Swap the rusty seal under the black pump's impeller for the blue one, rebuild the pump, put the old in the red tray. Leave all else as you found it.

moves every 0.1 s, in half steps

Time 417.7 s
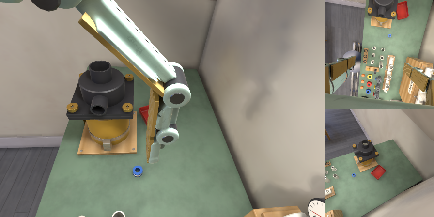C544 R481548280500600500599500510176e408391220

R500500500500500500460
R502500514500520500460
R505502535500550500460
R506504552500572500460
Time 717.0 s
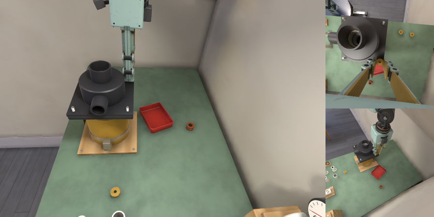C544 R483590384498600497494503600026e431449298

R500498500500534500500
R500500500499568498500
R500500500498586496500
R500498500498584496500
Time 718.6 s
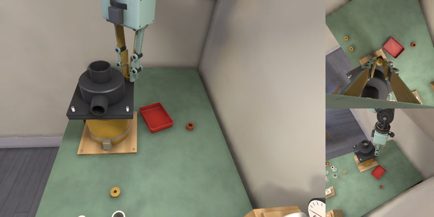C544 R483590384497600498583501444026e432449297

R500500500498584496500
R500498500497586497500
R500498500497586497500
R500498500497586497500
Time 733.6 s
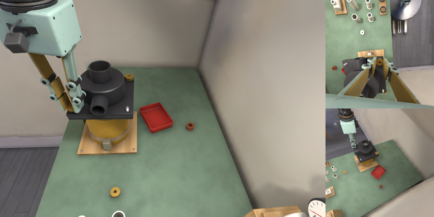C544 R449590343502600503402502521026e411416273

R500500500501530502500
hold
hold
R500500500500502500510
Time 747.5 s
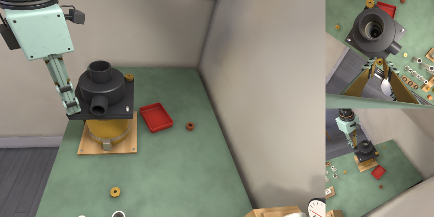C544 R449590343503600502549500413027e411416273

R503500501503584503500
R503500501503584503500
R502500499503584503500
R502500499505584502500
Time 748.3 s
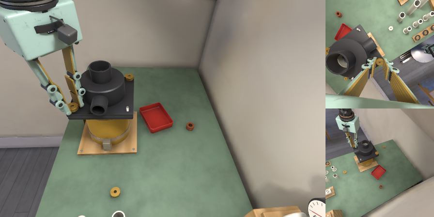C544 R449590343502600502435503424027e411416273

R502500499503584503500
R502500499503584501500
R502500499503584501500
R500500500501584502500
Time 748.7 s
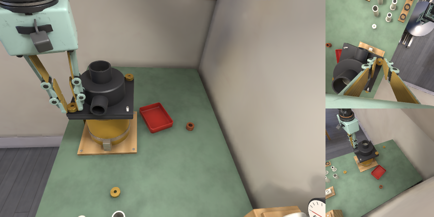C544 R449590343502600502403503474027e411416273

R500500500503584503500
R500500500502584504500
R502500499502568504500
R500500500501538502500
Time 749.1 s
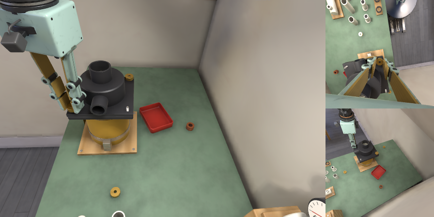C544 R449590343502600502403502523027e411416273

hold
hold
hold
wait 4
R500500500500500500510
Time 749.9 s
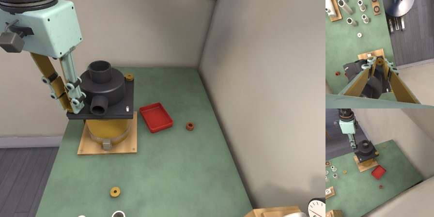C544 R449590343503600503404502528026e411416273

R500500500500500500508
hold
hold
R500496500500484500500
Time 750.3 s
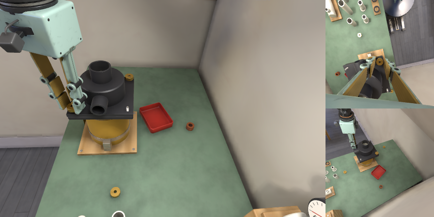C544 R449590343503600503404502527035e411416273

R500484500497452499500
R500474500497426499500
R500476500497416499500
R500484500499414498500
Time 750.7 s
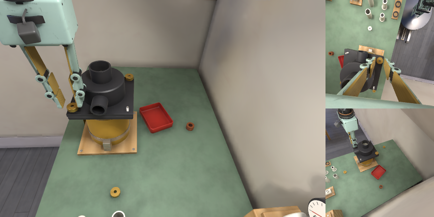C544 R449586343502600503403503476035e410414271

R500494500499414498500
R499498498498414496500
R500502500497416497500
R500500500497416497500
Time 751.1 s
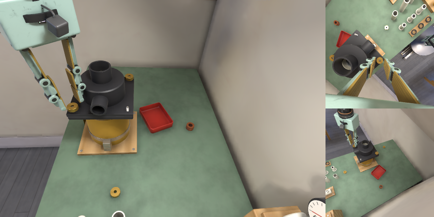C544 R449585343502600503435504424035e410414270

R500500500497416499500
R500500500499414498500
R500500500499414498500
R500500500498416496500
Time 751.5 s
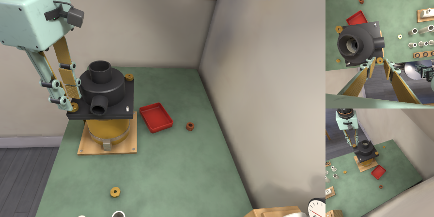C544 R449585343502600503491503400035e410414270

R500500500497416497500
R500500500497414497500
R500500500497414499500
R500500500499414498500
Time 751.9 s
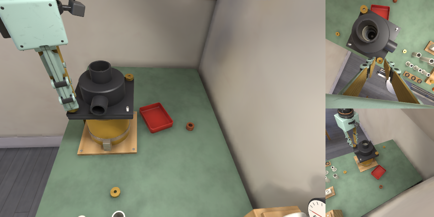C544 R449585343502600503550501414035e410414270

R500500500499416498500
R500500500498416496500
R500500500498414496500
R500500500497414499500
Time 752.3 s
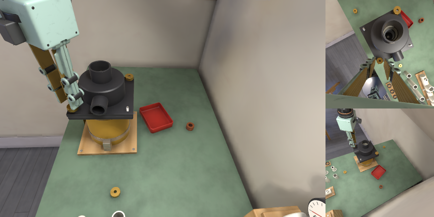C544 R449585343503600503591499459035e409414270

R502500499497416499500
R500500500499414498500
R498500501498414496500
R500500500498414496500
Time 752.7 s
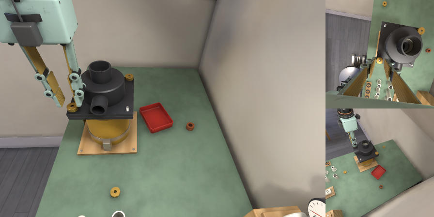C544 R449585343502600503598497519035e410414270

R500500500497416497500
R502500499497416499500
R500500500499416498500
R500502500499416498500
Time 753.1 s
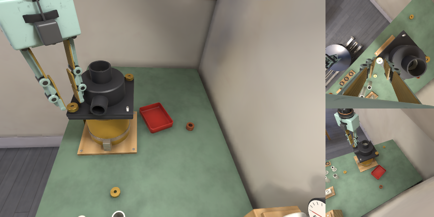C544 R449585343502600503569497572035e410414270

R500504500498414496500
R501510502498414496500
R500518500498414496500
R500524500497416499500
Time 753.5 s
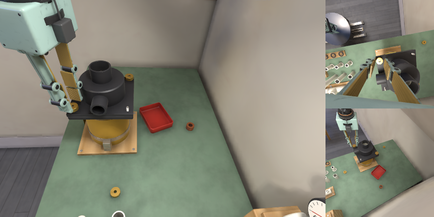C544 R449588343502600503514497599035e410415271

R500524500497430499465
R500514500499462498500
hold
hold
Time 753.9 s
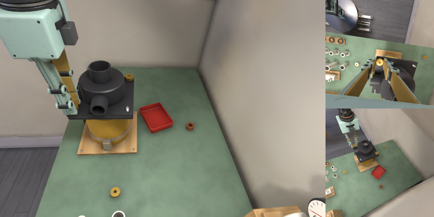C544 R449590343503600503490498599027e411416273

hold
hold
hold
hold
R500498500501534502500
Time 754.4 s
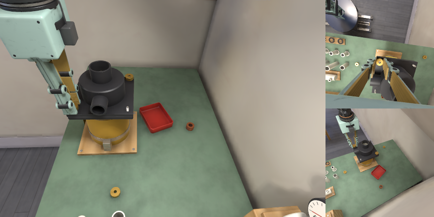C544 R449590343503600503492498600027e411416273

R500498500502568504500
R500498500502584504500
R500498500503584503500
R500498500503584501500
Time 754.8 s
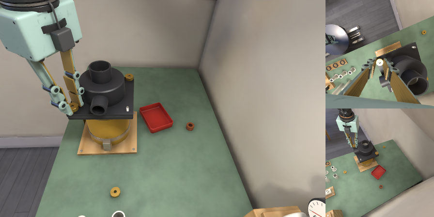C544 R449590343502600502549497587027e411417273

R500498500503584501500
R500500500503586501500
R500500500505586502500
R500500500505586502500
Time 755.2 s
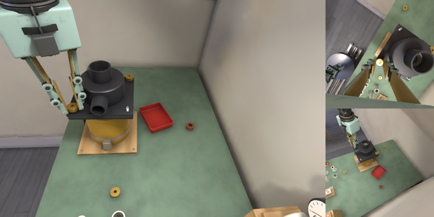C544 R449590343502600503591497542027e411416273

R500500500503584501500
R500498500501584502500
R500498500501584502500
R500498500503584503500
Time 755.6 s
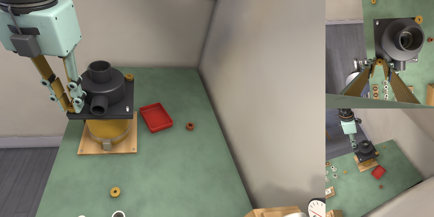C544 R449590343503600503599498483027e411416273

R500498500502586504500
R500498500502586504500
R500500500502584504500
R499500498503584503500
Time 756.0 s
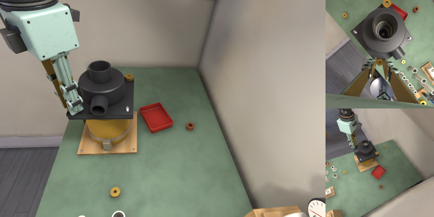C544 R449590343503600502576499435027e411417274

R500500500504584505500
R500498500504586505500
R500498500503586503500
R500498500503584503500
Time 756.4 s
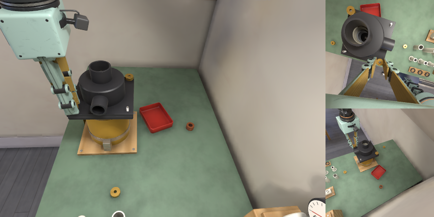C544 R449590343503600502517501401027e411417274

R500498500505584502500
R500500500504584505500
R500500500503586503500
R500500500503586501500
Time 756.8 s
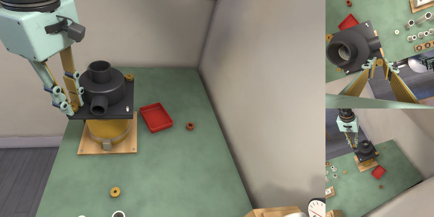C544 R449590343502600502457502410027e412417273

R498500501504584500500
R498500501504584500500
R500498500505584502500
R500498500503584503500
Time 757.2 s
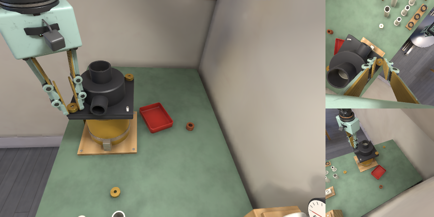C544 R449591343502600502413503450027e411417273

R500500500503584503500
R500500500503584501500
R500500500502558499500
R500500500500526500500
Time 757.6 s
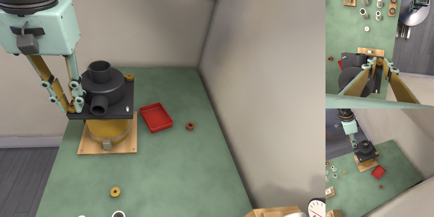C544 R449591343502600503400503494026e411416273

hold
R500500500500504500500
hold
hold
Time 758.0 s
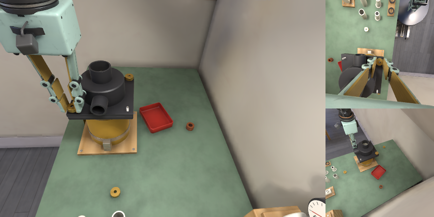C544 R449591343502600503400502496026e411416273

R500500500500502500510
R500500500500502500509
hold
hold
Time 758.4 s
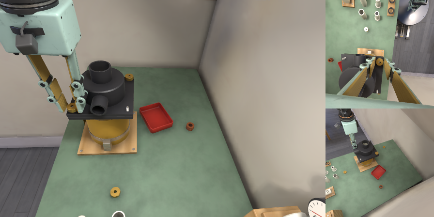C544 R449591343502600503400502497035e411416273

hold
hold
R500474500
R500448500500498500500
R498422501500480500500
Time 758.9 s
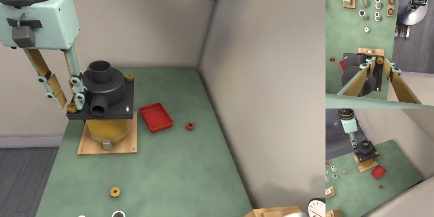C544 R449585343502600503400502496035e410414270

R499412507497462499509
R498404521497446499500
R494404536497438499500
R492428556497440499500
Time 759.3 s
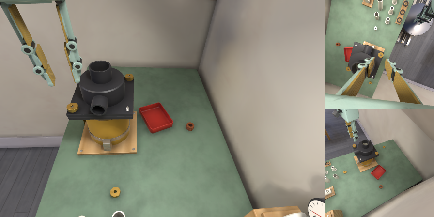C544 R449566347502600503407503463044e404407263

R490458575496444500500
R487498593496440500500
R484526606498434501500
R482552611500428500500
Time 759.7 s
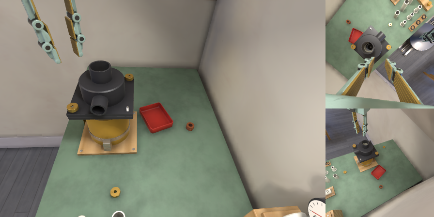C544 R446563364501600501432502427044e404414273

R484564610500426500500
R485576608502424499500
R485582603502424499500
R485586597504426498500
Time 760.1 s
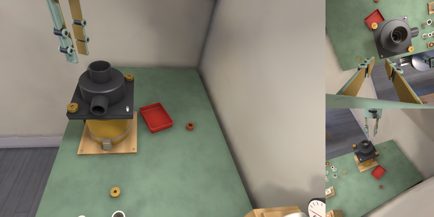C544 R444575384501600499472499404044e406431293

R485588597504426500500
R486590594504424500500
R487592592504424500500
R486596590504424500500
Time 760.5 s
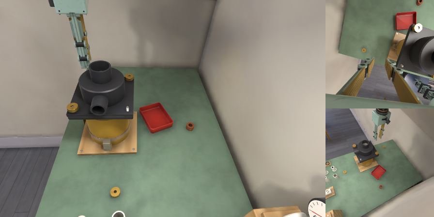C544 R441592403500600498525498403044e407451310

R488598589504426500500
R488600585504426500500
R488604580504426500500
R488606571504428500500
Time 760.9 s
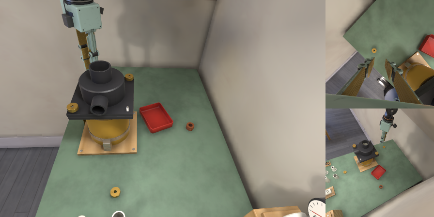C544 R438614422500600498575499434044e407475324

R491602559506434499500
R495586537506446499500
R498562521506462499500
R500536509504480500500
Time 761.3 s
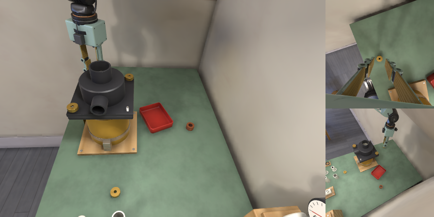C544 R437631431500600498595499468044e407492332

R499516503504492500500
hold
hold
hold
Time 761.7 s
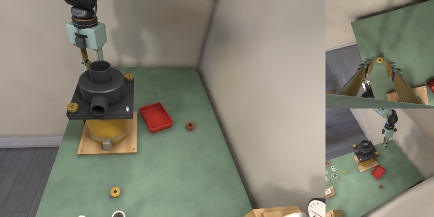C544 R437633431500600500596500471044e407492332

hold
hold
R500516500
R500530500
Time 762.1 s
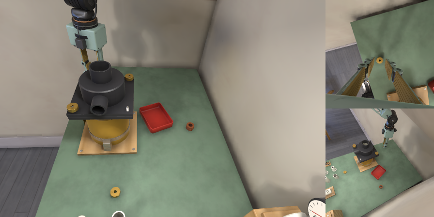C544 R437635431500600500596500471044e407492332

R500536500
R500526500
R500512500
hold
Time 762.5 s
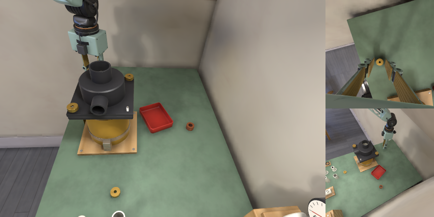C544 R437639431500600500596500471044e408496333

hold
hold
R500500500500500500460
R500500500500500500460
R500500500500500500460
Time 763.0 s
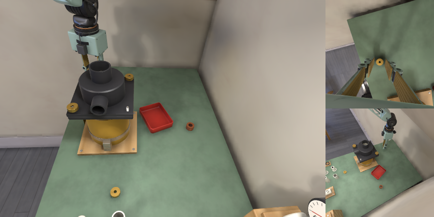C544 R437639431500600500596500471044e408496333

R500500500500500500460
R500500500500500500469
hold
hold
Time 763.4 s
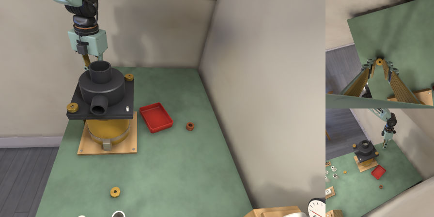C544 R437639431500600500596500471027e408496333

hold
R500474500500488500500
R501444497500472500500
R503410488500450500500
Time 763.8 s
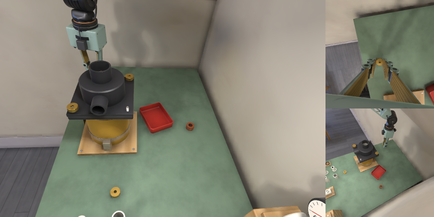C544 R437632431500600501599500484027e407492332

R505396476497432499500
R506392460496422500500
R509394448496418500500
R513404433496418500500
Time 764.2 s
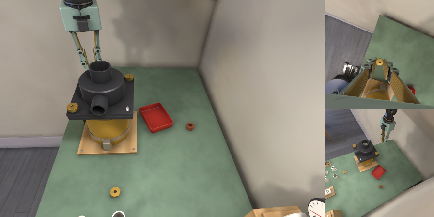C544 R438611422501600501592498540027e406472323

R516408423494418501500
R515414416493416499500
R516418414493416499500
R517420411493418499500
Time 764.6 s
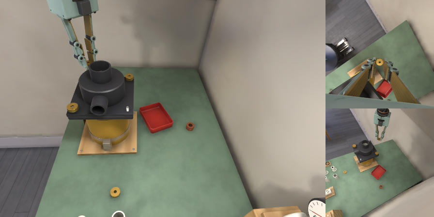C544 R441593405502600501553498584027e406451310

R518422409491418500500
R517430407492418501500
R516440409492424501500
R514466424492438501500
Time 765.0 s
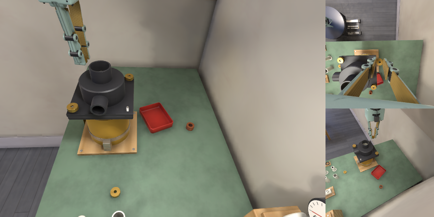C544 R445580387503600501500499600027e406433295

R510494440491452500500
R507528466493468499500
R502542486496480500500
R501534497
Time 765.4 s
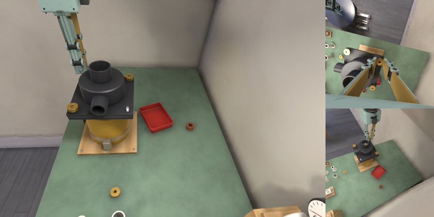C544 R446584380503600498480502598027e407431292

hold
hold
hold
R500512500
